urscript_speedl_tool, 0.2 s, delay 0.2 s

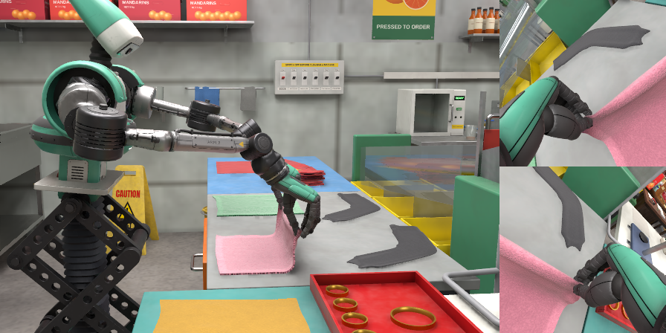R 117 346 1147, 1 100 -2, 100 -1 8, 0, tips 15 37 124, 22 50 126, 6 50 126, -13 47 122, -27 49 110. L 98 343 1377, 1 100 0, -100 1 3, 0, tips 16 -37 125, 21 -52 126, 2 -48 125, -13 -47 122, -28 -49 109. Base. Camera 1240, 0 17 99, 100 0 0

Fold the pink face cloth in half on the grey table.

speedl(in_tool([-0.004, -0.204, 0.030, -0.42, -0.03, 0.01]), a=5) # right
rq_move(255) # right
set_thumb([0.000, 0.000, 0.000]) # right
set_index([0.000, 0.000, 0.000]) # right
set_middle([0.000, 0.000, 0.000]) # right
set_ring([0.000, 0.000, 0.000]) # right
set_little([0.000, 0.000, 0.000]) # right
speedl(in_tool([0.004, 0.207, 0.028, 0.42, -0.01, -0.23]), a=5) # left
rq_move(255) # left
set_thumb([0.000, 0.000, 0.000]) # left
set_index([0.000, 0.000, 0.000]) # left
set_middle([0.000, 0.000, 0.000]) # left
set_ring([0.000, 0.000, 0.000]) # left
set_little([0.000, 0.000, 0.000]) # left
set_base([0.000, 0.000, 0.00])
